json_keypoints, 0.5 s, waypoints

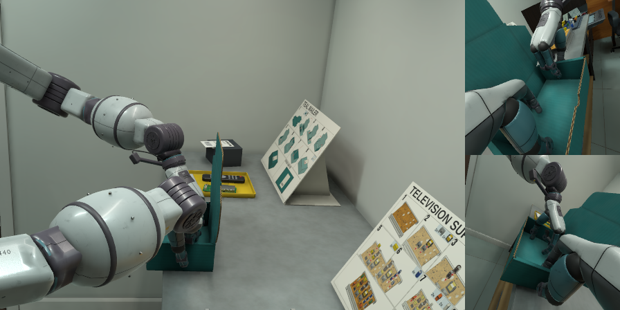R 654 -125 861, 9 16 -98, 40 90 18, 1, tips 17 40 152, 27 66 155, 8 58 77. L 678 27 842, -1 -2 -100, -57 82 -1, 37, tips 21 -20 152, 21 -99 154, 9 -54 91. Base. Camera 460 -1101 1439, 27 91 -31, 96 -26 8
{"right": {"points": [643.4, -144.1, 979.0, 649.5, -134.2, 859.0, 658.1, -115.0, 863.0], "thumb": [17.2, 40.0, 151.7], "index": [26.9, 65.9, 154.5], "middle": [8.5, 57.8, 76.5]}, "left": {"points": [680.0, 29.3, 962.4, 662.1, 50.5, 842.2, 694.4, 3.9, 842.6], "thumb": [20.9, -19.8, 152.4], "index": [20.8, -99.4, 154.2], "middle": [8.6, -54.3, 91.3]}, "base": [0.0, 0.0, 0.000]}

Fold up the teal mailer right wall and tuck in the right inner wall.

{"right": {"points": [646.1, -145.7, 973.5, 645.2, -144.0, 851.8, 661.8, -107.5, 859.0], "thumb": [21.5, 24.9, 152.9], "index": [23.8, 84.0, 154.4], "middle": [8.5, 54.9, 91.0]}, "left": {"points": [679.8, 28.0, 943.4, 659.2, 52.3, 824.1, 691.6, 4.7, 822.7], "thumb": [21.5, -17.9, 152.9], "index": [22.0, -97.9, 154.3], "middle": [8.6, -54.3, 91.5]}}
